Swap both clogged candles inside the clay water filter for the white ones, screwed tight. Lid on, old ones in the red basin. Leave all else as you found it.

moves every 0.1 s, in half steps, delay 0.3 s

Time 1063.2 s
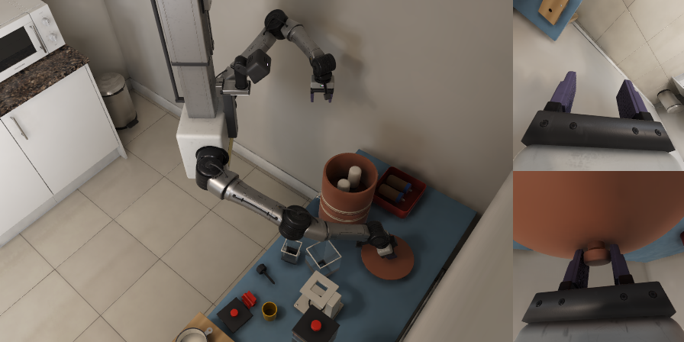C552 R620915462550587500499500600035e519850459 L554832600500600499400500509064e512785671

R502374500
R502374500
R502374500
R502372500
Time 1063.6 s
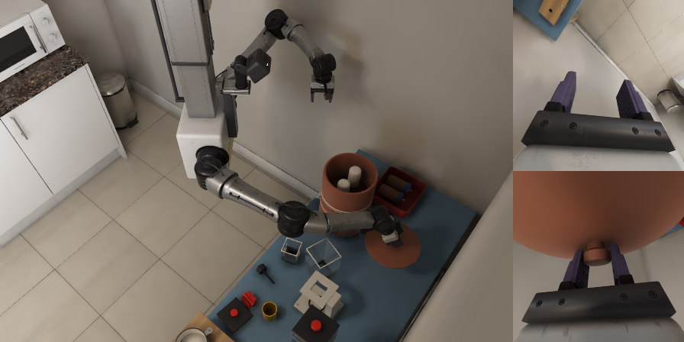C552 R620889462550587500499500600035e517835454 L554832600500600499400500509064e512784671

R500374504
R492382517
R477394534
R458430562
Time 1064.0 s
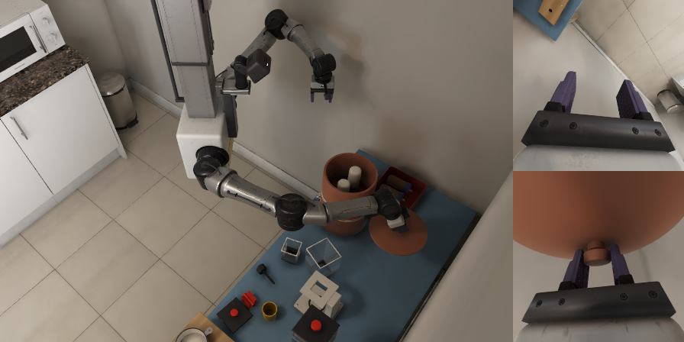C552 R620862462550587500499500600035e515822453 L554832600500600499400500509064e512785671

R440468584e465460473
R431490597e470466477
R431496599e476472484
R433498599e483474494
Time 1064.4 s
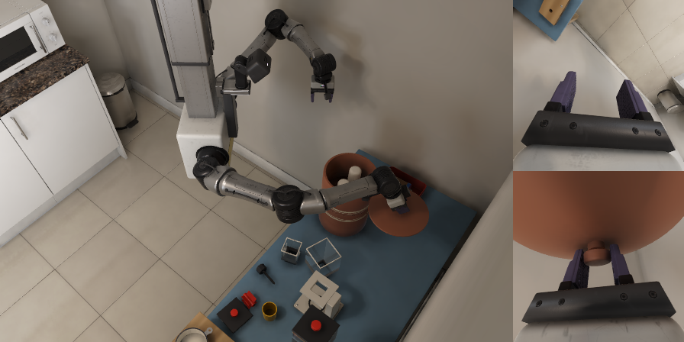C552 R615840470550586500499500600035e512811453 L555832600500600499400500509064e512784671

R431500599
R429500601
R431500599
R438506590
